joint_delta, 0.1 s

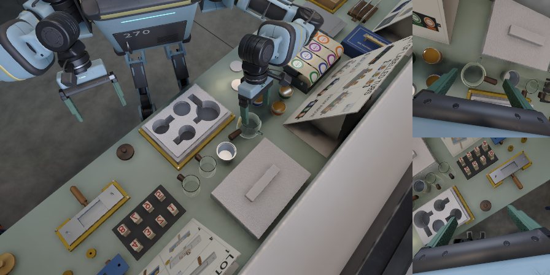R joints 123 49 -63 131 -94 103 69, 446 -187 237, 41 7 -91, 18 -98 1, 110. L joints 104 51 -59 119 -111 105 91, 517 257 145, 32 6 -94, 51 -85 12, 100. Torso joints 342. Base. Camera 878 -17 818, -42 13 -90, 27 96 1

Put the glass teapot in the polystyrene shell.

R500500501500501499498500 L538488409497472518569500 B500500500
